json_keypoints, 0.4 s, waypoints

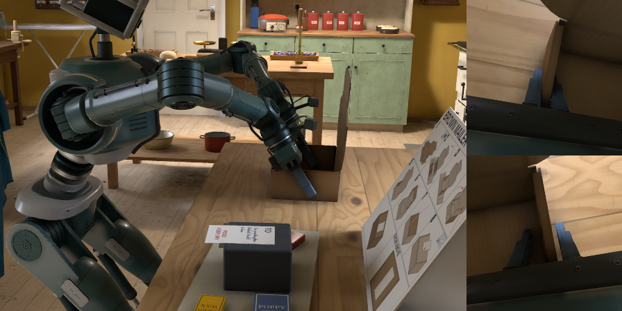R 558 -100 26, 55 -7 -83, 8 -99 14, 36. L 547 127 30, 54 4 -84, 7 -100 -1, 10. Base. Camera 645 -1493 500, -18 94 -27, 98 19 1
{"right": {"points": [491.3, -91.9, 125.5, 555.6, -72.4, 22.2, 560.1, -128.0, 29.8]}, "left": {"points": [481.4, 122.0, 130.8, 547.8, 112.5, 30.2, 545.9, 142.0, 30.5]}, "base": [0.0, 0.0, 0.000]}

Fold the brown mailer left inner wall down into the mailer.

{"right": {"points": [491.6, -90.8, 124.4, 556.3, -72.5, 21.1, 560.8, -127.9, 29.3]}, "left": {"points": [484.2, 118.6, 111.1, 549.8, 103.7, 7.9, 546.3, 159.5, 12.9]}, "base": [-0.2, -0.2, 0.000]}
